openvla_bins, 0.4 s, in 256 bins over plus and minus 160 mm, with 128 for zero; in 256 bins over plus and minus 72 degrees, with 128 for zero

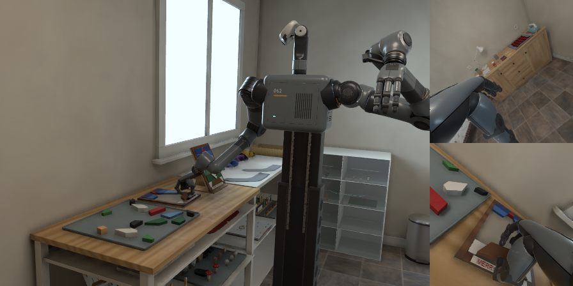R -153 270 1892, -2 99 14, -88 -9 47, 12, tips 17 26 108, 26 65 110, 6 45 65, -13 42 58. L 495 -105 1073, -3 99 15, 47 -12 87, 96, tips 17 13 122, 29 -106 123, 6 -107 125, -18 -107 121. Base. Camera 603, 3 -99 -15

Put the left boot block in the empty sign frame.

128 132 130 128 131 128 0 128 128 128 128 127 127 128 128 128 128 128 128 128 128 128 128 128 128 255 128 128 128 128 128 128 128 128 128 128 128 128 128 128 128
